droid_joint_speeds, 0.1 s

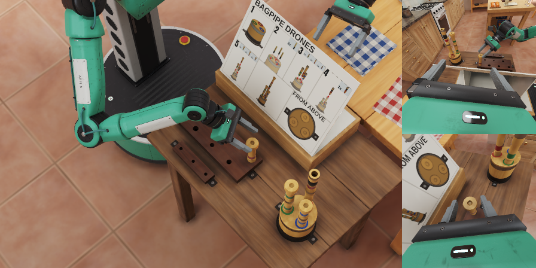R joints 36 31 -33 112 -142 72 15, 665 -142 157, 66 38 -64, 50 -87 0, 56. L joints 62 32 -27 86 101 -80 126, 692 154 380, 18 -89 -42, -96 -8 -25, 110. Torso joints 568. Camera 1273 -771 1952, -36 27 -89, 68 74 -5

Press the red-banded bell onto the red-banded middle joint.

[-0.06, -0.04, -0.04, -0.12, -0.06, -0.14, -0.05, 0.49, 0.00, 0.00, 0.00, -0.01, 0.00, 0.00, 0.00, 0.00, -0.001]
